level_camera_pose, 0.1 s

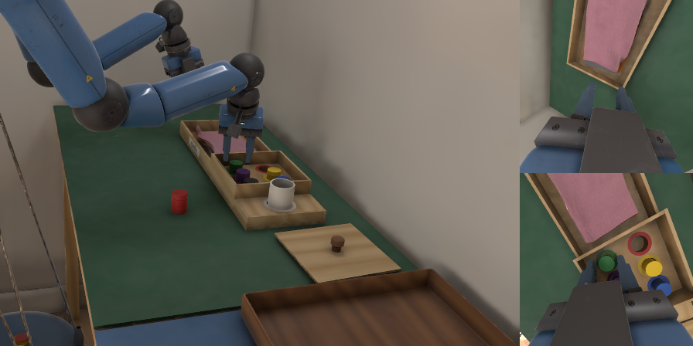R 0 499 1256, -1 95 30, 100 -1 4, 40. L -134 451 1539, 33 94 12, -81 34 -48, 40. Base. Camera 563, 4 39 92, 99 -11 0
R500625564499595530600499504040 L466613635533594512419534452040 B500500500

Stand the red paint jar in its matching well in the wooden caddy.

R500620564499595530600499504040
